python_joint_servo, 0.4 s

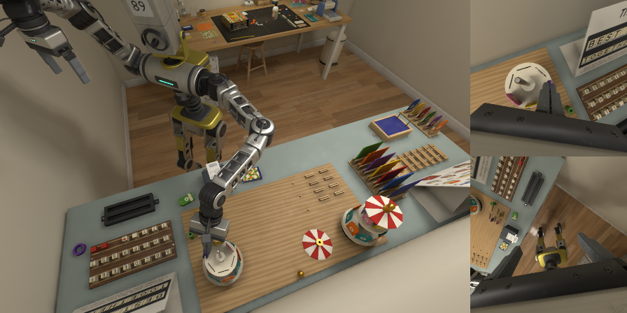R joints 154 1 -130 46 -23 115 -143, 398 -67 565, 0 0 -100, 0 -100 0, 110. L joints 88 62 -85 73 -103 64 22, 597 463 203, 50 9 -86, 17 -99 0, 1. Torso joints 467. Base. Camera 682 620 921, -51 -27 -82, -44 90 -2
right.servo_j([2.690, 0.018, -2.263, 0.805, -0.393, 2.015, -2.495])
right.gripper.move(0.110)
left.servo_j([1.539, 1.090, -1.479, 1.270, -1.798, 1.125, 0.387])
left.gripper.move(0.001)
torso.move(0.467)
base.move(0.000, 0.000, 0.000)

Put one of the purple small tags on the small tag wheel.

left.servo_j([1.532, 1.090, -1.482, 1.277, -1.806, 1.120, 0.406])
left.gripper.move(0.000)
